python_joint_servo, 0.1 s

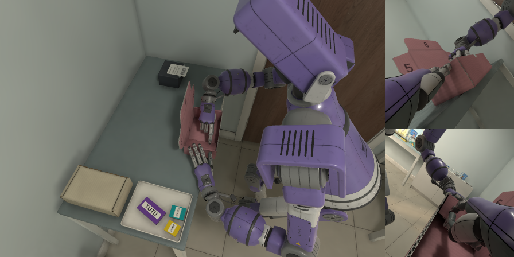R joints 40 36 -27 103 92 -77 -76, 366 -82 757, -6 34 -94, -17 92 34, 0, tips 33 78 95, 28 110 121, 5 40 64, -10 38 58. L joints 3 20 -8 105 110 -41 -100, 349 63 718, 40 -60 -70, -45 54 -71, 30, tips 56 -104 74, 26 -144 96, 5 -153 102, -17 -145 97. Torso joints 391. Base. Camera 236 501 1670, 18 -53 -83, -95 -32 -1
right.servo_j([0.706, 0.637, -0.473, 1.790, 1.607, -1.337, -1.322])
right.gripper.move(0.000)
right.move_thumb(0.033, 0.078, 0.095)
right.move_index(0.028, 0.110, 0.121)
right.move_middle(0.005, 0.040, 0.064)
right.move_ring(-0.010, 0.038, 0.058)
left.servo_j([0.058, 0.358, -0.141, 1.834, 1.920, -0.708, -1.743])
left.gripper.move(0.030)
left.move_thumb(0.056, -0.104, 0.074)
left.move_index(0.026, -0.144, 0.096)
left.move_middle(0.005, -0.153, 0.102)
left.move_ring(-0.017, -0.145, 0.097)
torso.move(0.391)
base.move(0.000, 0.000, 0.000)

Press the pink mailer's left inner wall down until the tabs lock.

right.servo_j([0.705, 0.591, -0.512, 1.756, 1.556, -1.307, -1.335])
right.move_thumb(0.034, 0.078, 0.094)
right.move_index(0.028, 0.109, 0.121)
left.servo_j([0.064, 0.349, -0.154, 1.816, 1.903, -0.693, -1.736])
left.gripper.move(0.015)
left.move_thumb(0.059, -0.103, 0.074)
left.move_index(0.022, -0.132, 0.108)
left.move_middle(0.005, -0.149, 0.106)
left.move_ring(-0.017, -0.144, 0.098)
